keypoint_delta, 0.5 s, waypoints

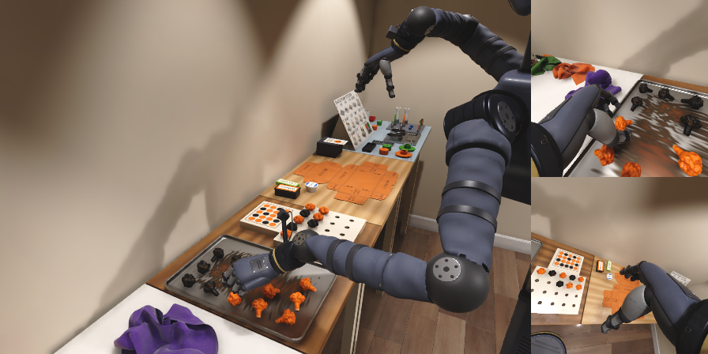R 329 197 1118, 0 100 0, -66 0 75, 96, tips 15 -12 123, 21 106 124, 4 106 125, -13 107 122, -28 104 102. L -64 606 741, -31 86 40, 92 16 37, 31, tips 15 -15 124, 15 -78 125, 6 -44 74, -10 -40 66, -21 -39 60. Base. Camera 673, 0 40 92, 100 -1 0

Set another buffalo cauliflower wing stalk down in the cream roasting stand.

R500500500 L493508489495500498504501501t500499500i500500500m500500499r500500500l500500500 B500500500
